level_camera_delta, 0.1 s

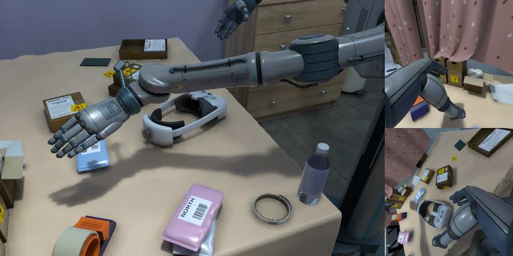R 131 377 1099, -21 34 -92, -74 55 38, 93, tips 15 -10 122, 21 103 119, 4 105 123, -13 105 119, -28 101 98. L -264 456 589, -66 74 6, 44 32 84, 93, tips 15 10 122, 21 -103 119, 4 -105 123, -12 -106 119, -28 -102 98. Camera 622, 0 59 81, 100 0 0

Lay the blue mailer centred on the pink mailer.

R500528500 L500528500t500500500i500500500m501500500l500500500
